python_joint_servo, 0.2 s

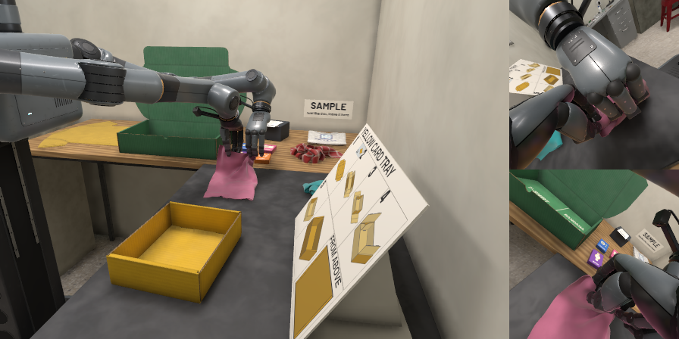R joints 87 1 -80 54 103 -46 -26, 542 274 87, 0 0 -100, 2 100 0, 0, tips 17 39 122, 24 56 124, 6 56 125, -13 52 121. L joints 47 49 -29 70 96 -89 -73, 623 278 88, 0 0 -100, 1 100 0, 0, tips 18 -40 122, 24 -54 125, 6 -53 123, -13 -50 121. Torso joints 632. Base. Camera 803 -809 444, -15 92 -35, 99 16 1
right.servo_j([1.524, 0.010, -1.405, 0.949, 1.793, -0.808, -0.447])
right.gripper.move(0.000)
right.move_thumb(0.017, 0.039, 0.122)
right.move_index(0.024, 0.056, 0.124)
right.move_middle(0.006, 0.056, 0.125)
right.move_ring(-0.013, 0.052, 0.121)
left.servo_j([0.821, 0.857, -0.509, 1.215, 1.678, -1.550, -1.269])
left.gripper.move(0.000)
left.move_thumb(0.018, -0.040, 0.122)
left.move_index(0.024, -0.054, 0.125)
left.move_middle(0.006, -0.053, 0.123)
left.move_ring(-0.013, -0.050, 0.121)
torso.move(0.632)
base.move(0.000, 0.000, 0.000)

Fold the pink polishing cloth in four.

right.servo_j([1.519, 0.097, -1.408, 1.059, 1.792, -0.801, -0.427])
right.move_thumb(0.018, 0.046, 0.120)
right.move_index(0.024, 0.052, 0.123)
right.move_middle(0.006, 0.053, 0.123)
right.move_ring(-0.013, 0.051, 0.121)
left.servo_j([0.835, 0.861, -0.534, 1.253, 1.687, -1.529, -1.216])
left.move_thumb(0.018, -0.046, 0.120)
left.move_index(0.023, -0.047, 0.122)
torso.move(0.634)
